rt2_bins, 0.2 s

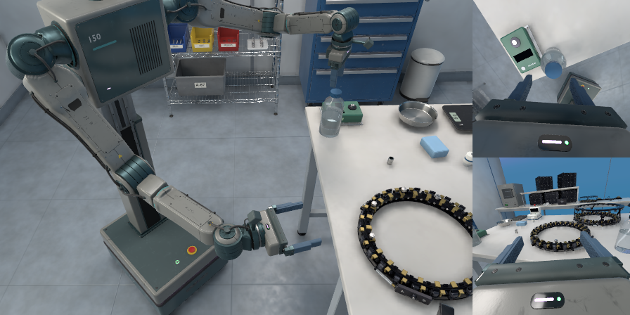R 776 60 169, 50 86 0, 86 -50 0, 110. L 489 596 244, 3 2 -100, 28 -96 -2, 72. Camera 1066 -444 933, -54 49 -68, 70 71 -3

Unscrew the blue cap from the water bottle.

0 128 128 128 128 128 128 0 129 126 128 128 128 128 88
